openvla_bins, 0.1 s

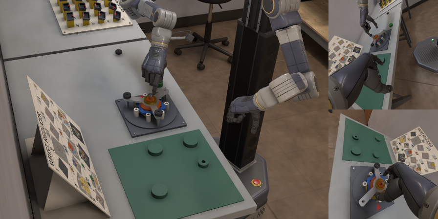R -24 -87 1711, -4 78 63, -27 59 -76, 40, tips 15 10 124, 15 85 126, 6 44 74, -10 40 66, -21 39 60. L 250 48 1541, -4 78 63, 82 39 -42, 50, tips 15 -2 125, 15 -90 125, 6 -44 74, -10 -41 66, -21 -39 60. Base. Camera 1125, 4 -78 -63

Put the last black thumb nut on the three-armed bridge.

119 117 146 128 118 120 104 128 128 128 128 128 128 128 128 128 128 128 128 128 128 128 128 128 128 128 128 128 133 128 128 128 128 128 128 128 128 128 128 128 128 128 128 128 128 128 128
